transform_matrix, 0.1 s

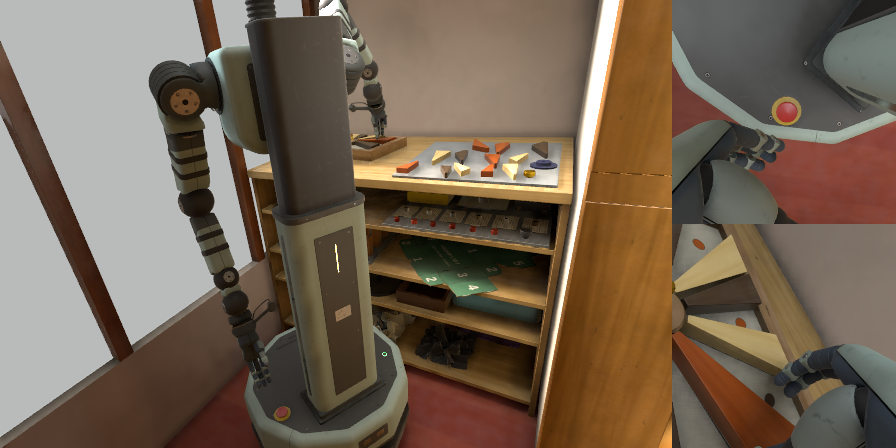R 353 -542 864, -2 -3 -100, 65 -76 1, 55, tips 12 5 104, 20 73 105, 5 73 105, -9 34 55. L -78 201 419, -92 0 -39, -39 -1 92, 81, tips 13 10 103, 18 -89 104, 3 -90 105, -11 -90 102. Base. Camera -821 359 1144, 80 -45 -40, -53 -84 -10
right matrix: 0.762 0.648 -0.021 0.353 0.647 -0.762 -0.025 -0.542 -0.033 0.005 -0.999 0.864; gripper: 0.055; thumb: 0.012 0.005 0.104; index: 0.020 0.073 0.105; middle: 0.005 0.073 0.105; ring: -0.009 0.034 0.055
left matrix: 0.003 -0.385 -0.923 -0.078 -1.000 -0.008 0.001 0.201 -0.007 0.923 -0.385 0.419; gripper: 0.081; thumb: 0.013 0.010 0.103; index: 0.018 -0.089 0.104; middle: 0.003 -0.090 0.105; ring: -0.011 -0.090 0.102
base: 0.000 0.000 0.000

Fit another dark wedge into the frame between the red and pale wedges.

right matrix: 0.808 0.588 -0.024 0.330 0.588 -0.809 -0.023 -0.554 -0.033 0.004 -0.999 0.897; index: 0.020 0.072 0.105; ring: -0.009 0.034 0.054
left matrix: 0.003 -0.386 -0.923 -0.079 -1.000 -0.008 0.000 0.202 -0.007 0.923 -0.386 0.419
base: 0.000 0.000 0.001
